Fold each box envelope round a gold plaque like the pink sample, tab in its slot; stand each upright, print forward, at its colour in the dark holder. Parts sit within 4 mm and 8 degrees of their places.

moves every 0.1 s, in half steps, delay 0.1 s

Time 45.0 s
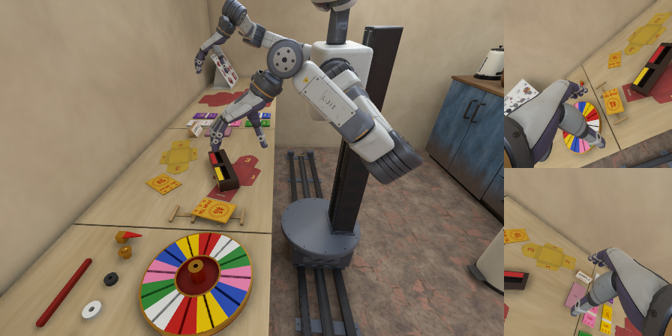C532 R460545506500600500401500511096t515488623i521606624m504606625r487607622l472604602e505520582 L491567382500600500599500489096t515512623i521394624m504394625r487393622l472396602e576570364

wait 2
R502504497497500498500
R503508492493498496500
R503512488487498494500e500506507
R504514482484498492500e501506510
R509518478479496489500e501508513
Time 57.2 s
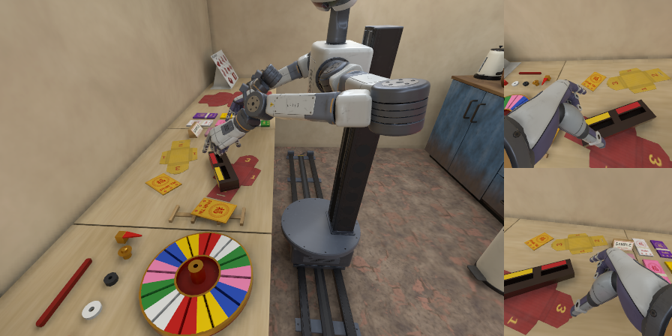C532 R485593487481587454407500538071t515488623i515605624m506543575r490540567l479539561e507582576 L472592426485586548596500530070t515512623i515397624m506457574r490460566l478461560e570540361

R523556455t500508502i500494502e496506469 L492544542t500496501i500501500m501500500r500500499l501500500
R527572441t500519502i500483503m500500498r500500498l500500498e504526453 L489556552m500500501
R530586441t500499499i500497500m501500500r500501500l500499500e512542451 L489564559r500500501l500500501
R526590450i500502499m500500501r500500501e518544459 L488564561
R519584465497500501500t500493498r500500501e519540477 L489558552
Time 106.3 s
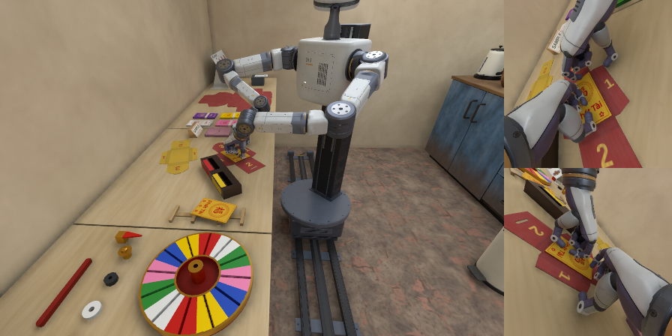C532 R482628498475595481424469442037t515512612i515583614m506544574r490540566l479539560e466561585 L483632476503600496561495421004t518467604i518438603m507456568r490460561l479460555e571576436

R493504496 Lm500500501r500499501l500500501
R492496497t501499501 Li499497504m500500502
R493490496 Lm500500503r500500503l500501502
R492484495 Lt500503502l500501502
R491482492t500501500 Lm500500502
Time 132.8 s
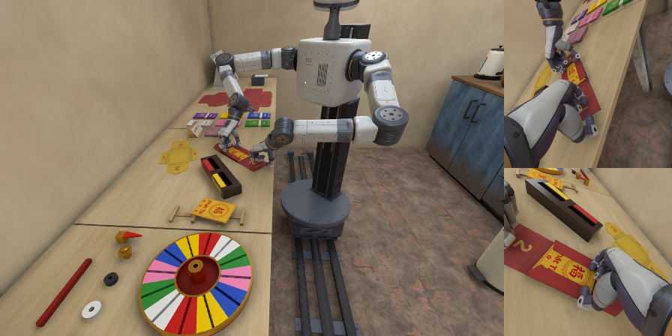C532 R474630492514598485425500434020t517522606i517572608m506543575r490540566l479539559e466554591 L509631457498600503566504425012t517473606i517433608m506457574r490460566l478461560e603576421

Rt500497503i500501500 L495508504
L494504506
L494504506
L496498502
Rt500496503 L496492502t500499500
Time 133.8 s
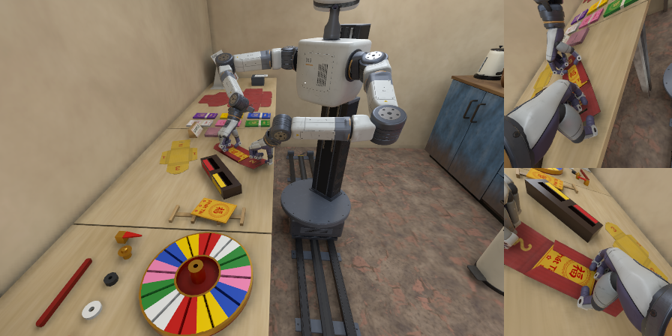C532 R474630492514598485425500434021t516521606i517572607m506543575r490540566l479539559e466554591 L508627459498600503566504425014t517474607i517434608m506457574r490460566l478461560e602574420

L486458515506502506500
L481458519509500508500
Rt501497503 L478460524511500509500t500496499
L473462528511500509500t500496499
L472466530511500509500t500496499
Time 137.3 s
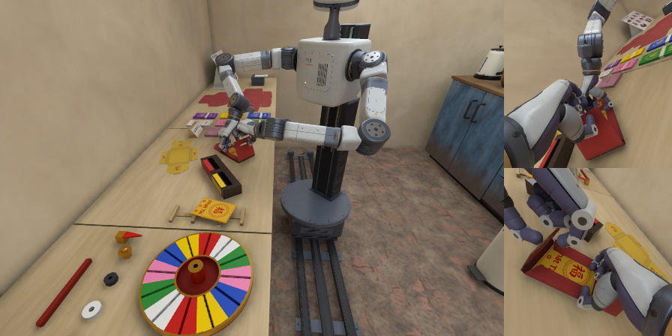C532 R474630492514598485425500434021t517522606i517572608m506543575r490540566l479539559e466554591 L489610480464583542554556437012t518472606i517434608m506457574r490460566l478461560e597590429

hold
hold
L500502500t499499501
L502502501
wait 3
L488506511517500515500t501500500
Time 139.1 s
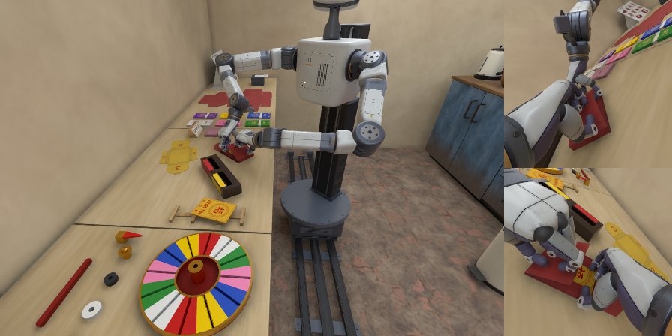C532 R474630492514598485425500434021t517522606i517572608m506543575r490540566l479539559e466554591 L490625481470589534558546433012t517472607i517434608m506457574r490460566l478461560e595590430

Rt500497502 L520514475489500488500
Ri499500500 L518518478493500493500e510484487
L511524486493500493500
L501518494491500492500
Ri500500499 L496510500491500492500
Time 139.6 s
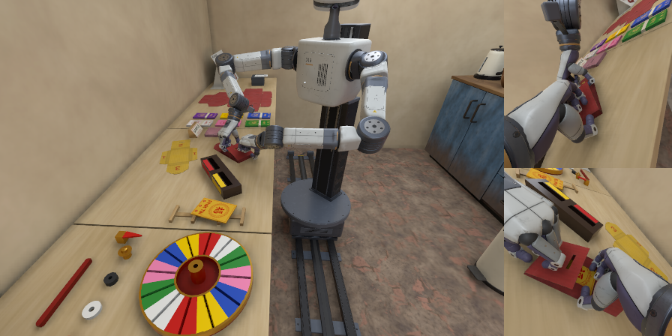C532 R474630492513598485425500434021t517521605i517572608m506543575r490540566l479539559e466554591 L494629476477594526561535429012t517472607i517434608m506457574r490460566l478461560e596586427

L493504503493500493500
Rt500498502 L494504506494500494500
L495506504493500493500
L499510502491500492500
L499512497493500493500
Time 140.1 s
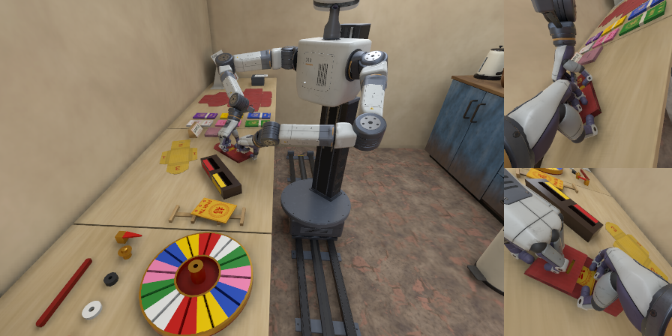C532 R474630492514598485425500434021t516522605i517572607m506543575r490540566l479539559e466554591 L493630477482596520563527427012t517472607i517434608m506457574r490460566l478461560e593584427

L500514496
Ri499500501
Rt500498502 L502514497
Rt500498501
hold
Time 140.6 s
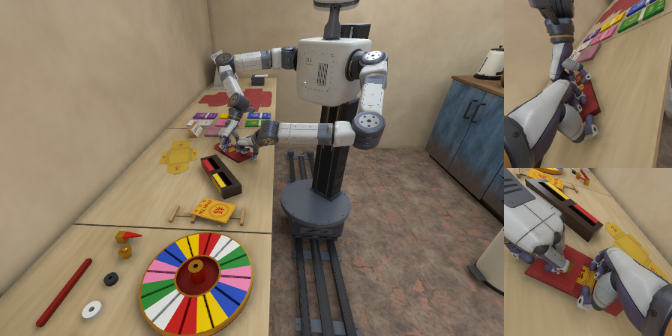C532 R474630492514598485425500434021t517522605i517572608m506543575r490540566l479539559e466554591 L493631477484597518563524427012t517472607i517433607m506457574r490460566l478461560e592583427

Li500501502
R500502500
R500482500t500497501
R498470503499490502500 L502512497
R492470509501474503500t500499501 L502508497i499501503
R485480517503454507500t500501500i500500499 L502504497
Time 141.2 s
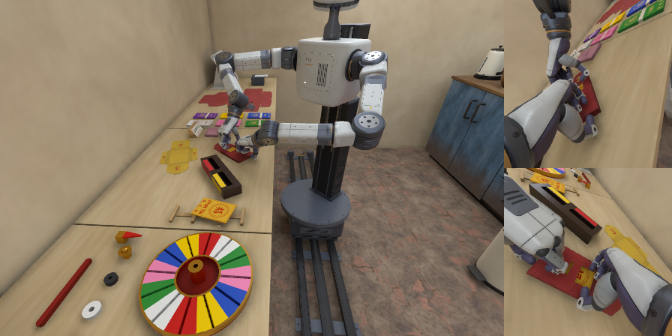C532 R474626492514598486428500431023t517519606i517572608m506543575r490540566l479539559e466553593 L493630477484597519563525427012t517473607i518433607m506457574r490460566l478461560e592583427

R480482521503438507500t500502500e503450530 L499502497500500500500e500500500
R479484522502434508500e504444524 L499502497502500501500e504500498
R480488521500442507500e504442512 L500502496503500502500i500501501
R483494523500448507500e505452508 L502500497503500502500
R483496520500452507500e503480514 L499500497503498502500
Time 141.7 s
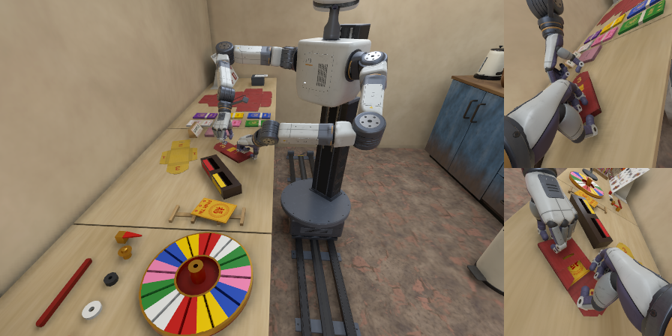C532 R470623498512599494469498405022t517521606i517572607m506543575r490540566l479539559e466541599 L493630477483597520563526427012t517472607i517434609m506457574r490460566l478461560e592583427

R485502521499452506500e502522520
R486506522499452506500e502552532 L500502500i500501499
R489510526499444506500e503570533 L500504500498500499500i500500499e502500501
R486514529496436507500 L500506500497502498500
R484520533493428507500 L500510500495502497500i500500499
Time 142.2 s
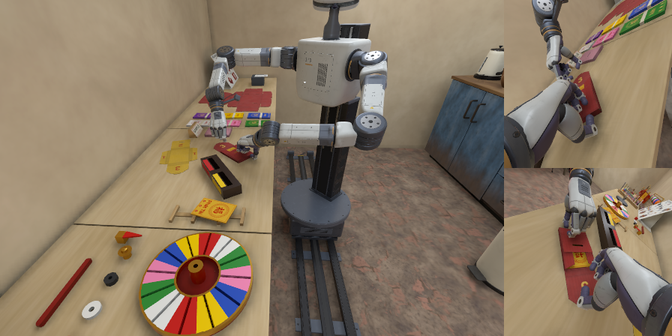C532 R466623504508600498513497401021t517521606i517572607m506543575r490540566l479539559e467547604 L493630476483596520564527428012t517472607i517434608m506457574r490460566l478461560e593583427

R485520531493428507500 L500514500
R488520528493434507500 L501516498
R489516521494446506500
R493510512496466502500 L504512498499500497500
R495504504499484502500
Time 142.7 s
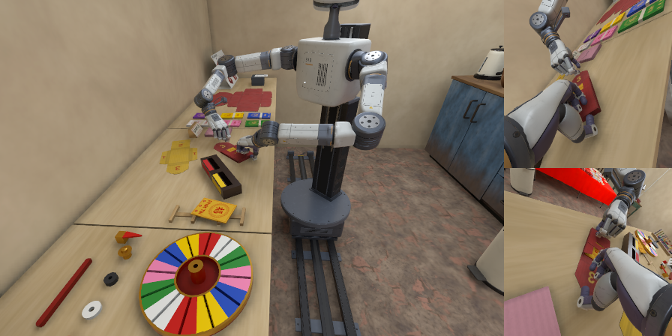C532 R463628511504600496562494422021t517521606i517572607m506543575r490540566l479539559e468558604 L493631476483597519563525427012t517472607i518434606m506457574r490460566l478461560e592583427

R499504502500496500500 Li499500503
L503512499498500499500
hold
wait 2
Li499500503
R498506499t500502500i500499500
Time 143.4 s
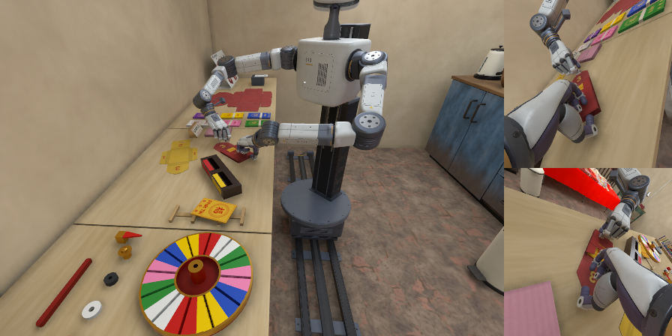C532 R462628512504600495565494425021t517521606i517572607m506543575r490540566l479539559e468559603 L493631476483597519564525427012t517472607i517434607m506457574r490460566l478461560e592583427

R498518496500498500500t500506499i501494499m500500498r500500498l500500499e497500489
R499526494t500502500i500498500m500500499r500501500l499500500 Li499500503
R499522494t501507498i501493498m500500497r500501498l500500498
R500516496t500499501i500502501m500500501r500500501l500500501
R502508497
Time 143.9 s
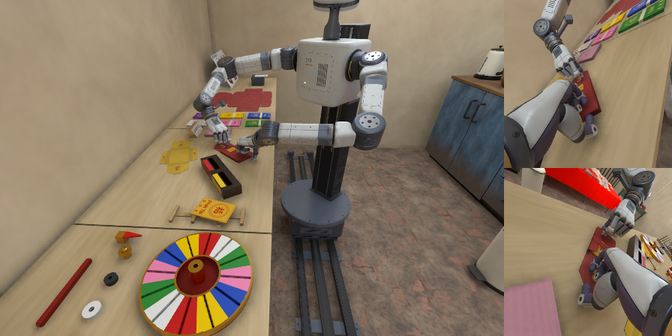C532 R462632511504600495566494425013t517527605i518567606m506543572r490541565l479539558e467560601 L493630476483597519564525427012t517472607i517434607m506457574r490460566l478461560e592583427

R504504493t500496502 Li499499503
R504506493
R503502495t500498502
R502498497
R501490498t500499501 Li499499503
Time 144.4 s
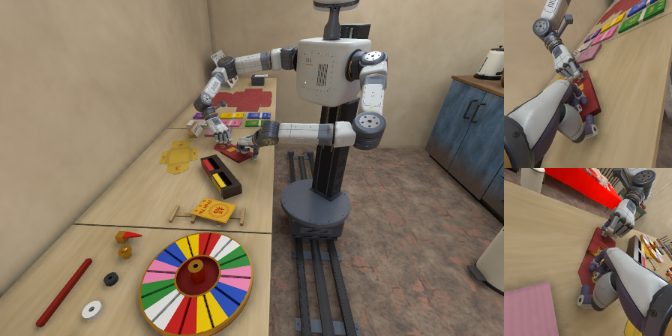C532 R463632510504600495566494425019t517523606i517570608m506543574r490540566l479539560e467560601 L493630476483597519564525427012t517472607i517434607m506457574r490460566l478461560e592583427

R501482498
R502474497t500500499
R504470493498500499500t500501499
R504468490495500497500
R507466488494500494500t500501500 Li499498503
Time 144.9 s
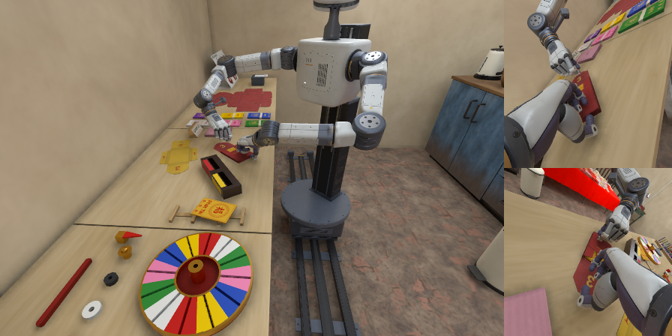C532 R464626509504600495566493425019t517523606i517570608m506543574r490540566l479539560e467558601 L493630476483597519563525427012t517472607i517434608m506457574r490460566l478461560e592583427

R511466486494500491500
R514466481492500490500
R517468477489500491500e500496500
R519472477487500490500e499498497
R508478486494500494500
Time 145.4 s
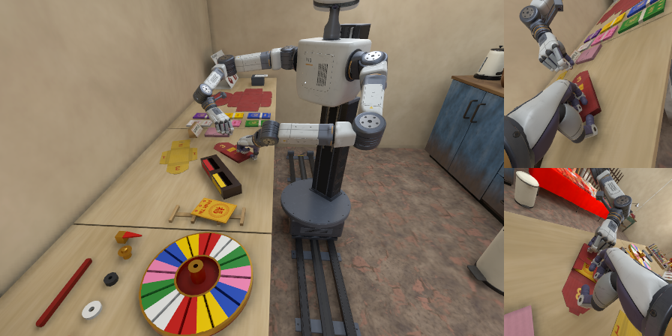C532 R468617505511599487565483426018t517524606i517570608m506543574r490540566l479539560e467557602 L493630476483597519563525427012t517472607i517434608m506457574r490460566l478461560e592583427

R491492506503500502500
R473508521509500508500
R466528528509500508500
R469530523
R483520513
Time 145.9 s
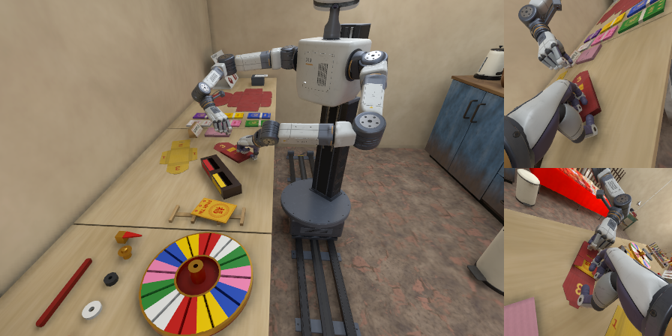C532 R464619508509599490566487426018t517524606i517570608m506543574r490540566l479539560e467556603 L493630476483597519563525427012t517472607i517434608m506457574r490460566l478461560e592583427

hold
hold
hold
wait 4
R495528508505500503500
R492554516508500505500
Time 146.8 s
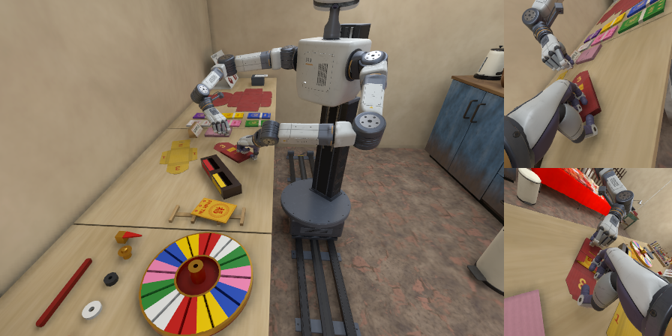C532 R463620509508599490566487426018t517524606i517570608m506543574r490540566l479539560e467557603 L493630476483597519563525427012t517472607i517434608m506457574r490460566l478461560e592583427

R494564513508500505500e500510493
R498554503506500506500
R499536497
R502522497
R502512497
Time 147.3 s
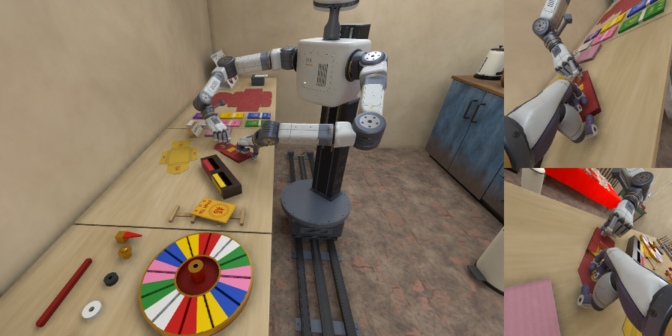C532 R462631511504600495566494425018t517524606i517570608m506543574r490540566l479539560e467559601 L493630476483597519563525427012t517472607i517434608m506457574r490460566l478461560e592583427

R503508495
R504508493
R505506492
R504502493
R503496495i499500500
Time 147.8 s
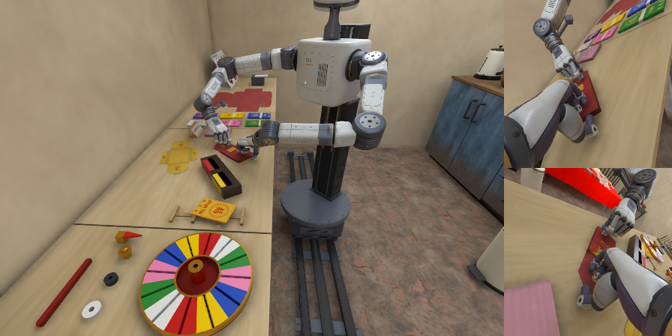C532 R463632510503600496566494425019t517523606i517570607m506543574r490540566l479539560e467560601 L493630476483597519564525427012t517472607i517434608m506457574r490460566l478461560e592583427

R503486495 Li499497504
R504478493t500502500
R505470492499500497500t499503499
R508466491498500496500 L501516498
R511464486494500494500t499504498
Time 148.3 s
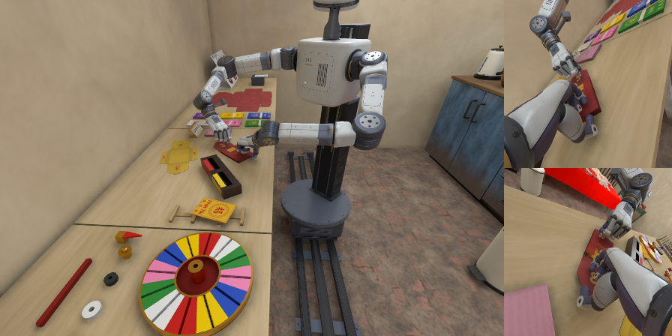C532 R463628510504600496566494425021t517521608i517570608m506543574r490540566l479539560e467558601 L493630476483597519563525427012t517472607i517434608m506457574r490460566l478461560e592583427

R513464482493500493500t499505498
R517466477491500492500e498492496
R520466475489498491500t500506498
R521470473489498488500
R518474476490500489500 Li499496503
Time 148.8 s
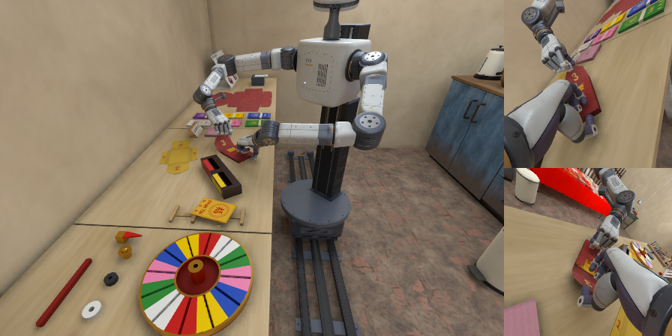C532 R467619506509599489565486425019t516523606i517570608m506543574r490540566l479539560e467556602 L493630476483597519563525427012t517472607i517434608m506457574r490460566l478461560e592583427

R501486494499500497500
R483498513507500507500t500500501
R470516526509500508500t500497501
R467530527507500504500
R477528518503500502500
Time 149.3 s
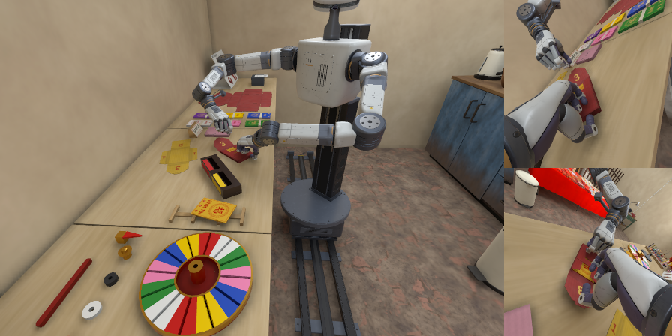C532 R465617507509599490565486425016t517526606i517570608m506543574r490540566l479539560e467556603 L493630476483597519563525427012t517472607i517433608m506457574r490460566l478461560e592583427

hold
Li499497504
hold
hold
R485520505499500497500
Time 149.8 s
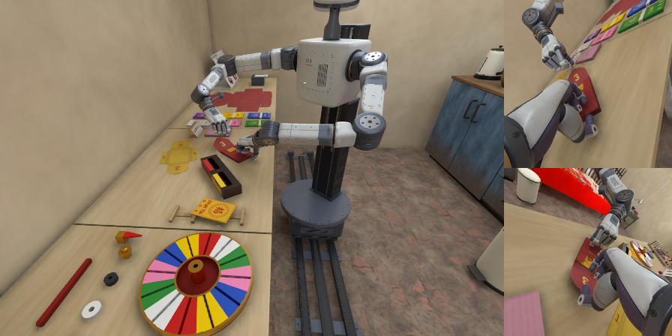C532 R463620509508599490565487425018t517524606i517570608m506543574r490540566l479539560e467557603 L493630476483597519563525427012t517472607i517434608m506457574r490460566l478461560e592583427

R473540509498500496500e501516494
R471550505496498495500e501520487
R477546500495498497500
R487540494498500499500
R493532493502500501500
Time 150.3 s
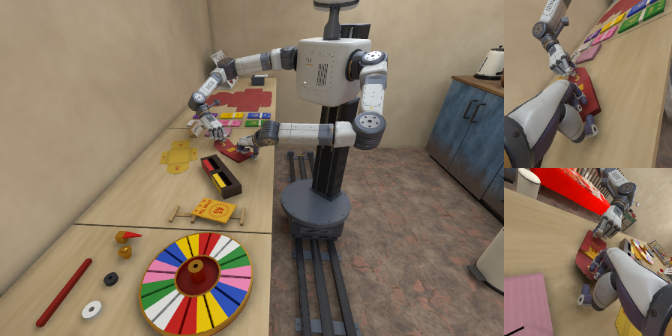C532 R458629510511599488565484426018t517524606i517570608m506543574r490540566l479539560e467561601 L493630476483597519563525427012t517472607i517434608m506457574r490460566l478461560e592583427

R499518490
R504510490
R505508492509500508500
R504510493520500517500t500500501
R504512493522500521500t500500501
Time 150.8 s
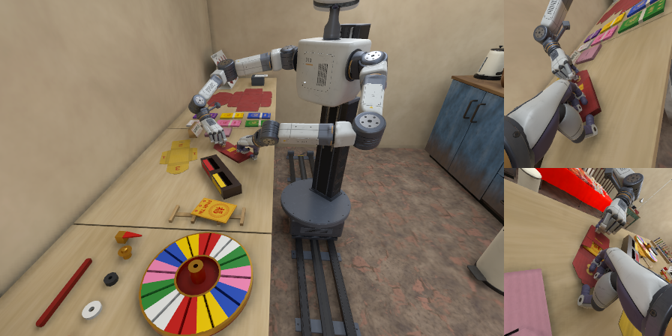C532 R458632508505600495566493425018t517524606i517570607m506543574r490540566l479539560e467561597 L493630476483597519563525427012t517472607i517434608m506457574r490460566l478461560e592583427

R504510493520500517500
R504510493516500512500
R504508493511500509500i500502502
R504508493509500508500i499503503
R507508493510500506500i499504504e498484485
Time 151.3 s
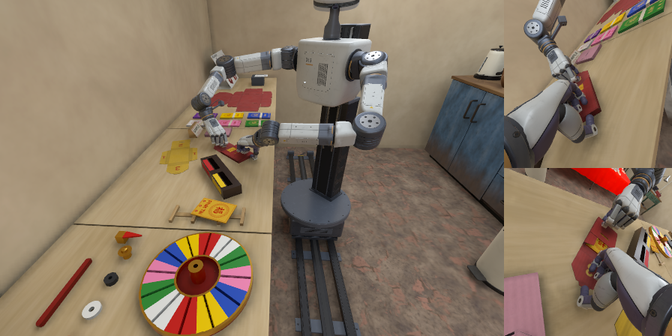C532 R458632508495600506566508425019t517522608i518568605m506543574r490540566l479539560e466557594 L493630476483597519563525427012t517472607i517434608m506457574r490460566l478461560e592583427

R508508491503500502500t499503498i499505504
R509510489496500495500
R508510491t499504497i498507504
R507510493i498507504
R505504496504498500500
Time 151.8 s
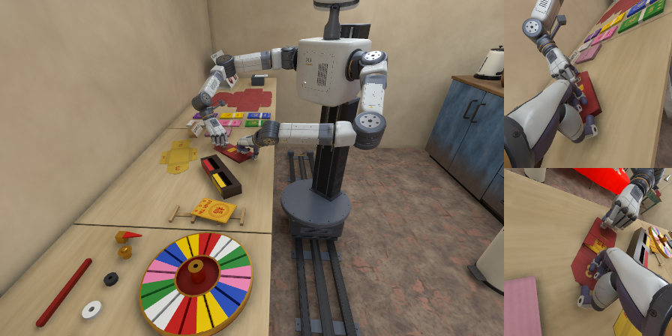C532 R459631507495600505566507425019t517523607i517569607m506543574r490540566l479539560e466556593 L493630476483597519563525427012t517473607i517434608m506457574r490460566l478461560e592583427

R504498498t500504497
R499494502494500494500 Lt500499499
R492494509483500485500i499505502
R483498515478500479500t500499501i500502500 Li498496504
R483504515477500481500t500498502i500499498
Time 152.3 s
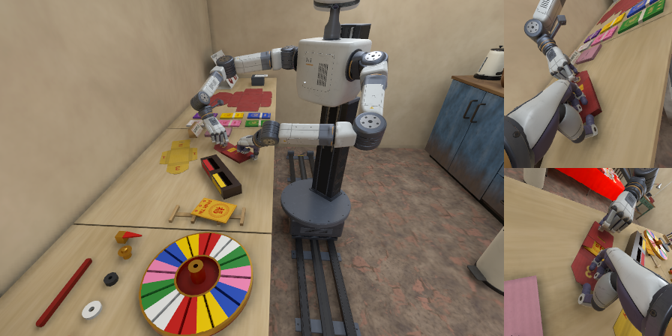C532 R458630508503600497566496425018t517526604i516575611m506543574r490540566l479539560e467559597 L493630476483597519563525427012t517473606i517434608m506457574r490460566l478461560e592583427

R490506508484502488500i501496497 Lt500499500
R494504501i501496498
hold
hold
hold
R501508494512498507500
